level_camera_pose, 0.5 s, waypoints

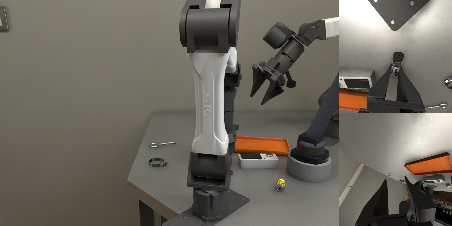R 282 272 979, -66 74 -13, 58 39 -71, 44. L 119 380 713, 0 100 1, -98 0 19, 18. Camera 392, -1 31 95, 100 3 0
R571568495434574487558539429044 L530595428500600501402500519018

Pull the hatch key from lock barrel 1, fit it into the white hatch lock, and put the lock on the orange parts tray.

R567563486432571482572563472044 L531588431502600505401501516008
